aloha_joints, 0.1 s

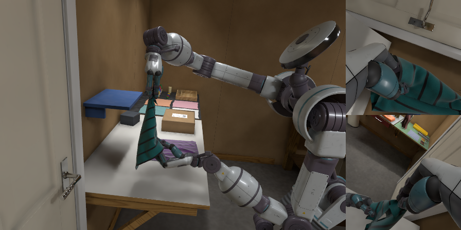R joints 126 18 -76 75 114 -76 -30, 748 127 1267, 0 0 -100, 0 100 0, 0, tips 20 50 153, 30 60 154, 5 61 154. L joints 25 1 -11 123 -22 -29 163, 723 130 1046, 75 -36 55, -66 -47 59, 0, tips 21 -49 153, 31 -62 155, 6 -62 155. Torso joints 451. Base. Camera 620 1102 1509, 4 -95 -32, -100 -7 7
[0.438, 0.017, -0.187, 2.155, -0.386, -0.511, 2.846, 0.00, 0.021, -0.049, 0.153, 0.031, -0.062, 0.155, 0.006, -0.062, 0.155, 2.204, 0.320, -1.332, 1.316, 1.991, -1.335, -0.520, 0.00, 0.020, 0.050, 0.153, 0.030, 0.060, 0.154, 0.005, 0.061, 0.154, 0.451, 0.000, 0.000, 0.000]

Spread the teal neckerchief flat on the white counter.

[0.456, 0.066, -0.198, 2.175, -0.333, -0.581, 2.831, 0.00, 0.025, -0.078, 0.141, 0.028, -0.042, 0.146, 0.007, -0.051, 0.149, 2.202, 0.325, -1.329, 1.316, 1.991, -1.340, -0.525, 0.00, 0.025, 0.080, 0.140, 0.029, 0.042, 0.145, 0.007, 0.051, 0.149, 0.451, 0.000, 0.000, 0.000]
